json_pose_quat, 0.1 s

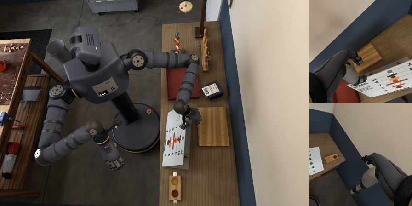R 496 -74 1363, 0 0 -100, 100 0 0, 96, tips 15 -12 123, 21 106 124, 4 106 125, -13 107 122, -28 104 102. L 455 365 1147, -8 -19 -98, -43 -88 21, 40, tips 15 -20 125, 24 -75 125, 6 -75 125, -10 -40 66, -21 -40 59. Camera 783 125 2424, -39 7 -92, 43 90 -12
{"right": {"position": [0.496, -0.074, 1.363], "rotation": [0.000, -0.707, -0.707, 0.000], "gripper": 0.096, "thumb": [0.015, -0.012, 0.123], "index": [0.021, 0.106, 0.124], "middle": [0.004, 0.106, 0.125], "ring": [-0.013, 0.107, 0.122], "little": [-0.028, 0.104, 0.102]}, "left": {"position": [0.455, 0.365, 1.147], "rotation": [0.102, 0.969, -0.226, -0.020], "gripper": 0.040, "thumb": [0.015, -0.020, 0.125], "index": [0.024, -0.075, 0.125], "middle": [0.006, -0.075, 0.125], "ring": [-0.010, -0.040, 0.066], "little": [-0.021, -0.040, 0.059]}}

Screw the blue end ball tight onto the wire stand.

{"right": {"position": [0.497, -0.075, 1.363]}, "left": {"position": [0.450, 0.374, 1.155], "rotation": [0.080, 0.972, -0.223, -0.016], "middle": [0.006, -0.074, 0.125], "ring": [-0.010, -0.041, 0.065]}}
